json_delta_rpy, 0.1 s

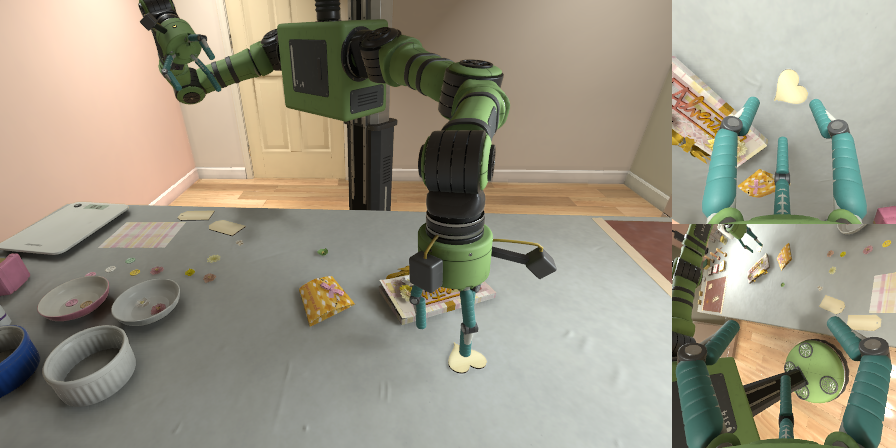R 406 -20 302, -1 78 -63, 96 -17 -22, 102. L 417 649 46, -2 10 -100, 54 84 7, 66. Camera 753 814 412, -56 -66 -50, -74 67 -4

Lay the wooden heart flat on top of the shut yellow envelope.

{"left": {"position": {"x": -2.0, "y": 4.0, "z": -6.8}, "rotation": {"roll": -1.1, "pitch": -0.1, "yaw": 0.7}}}
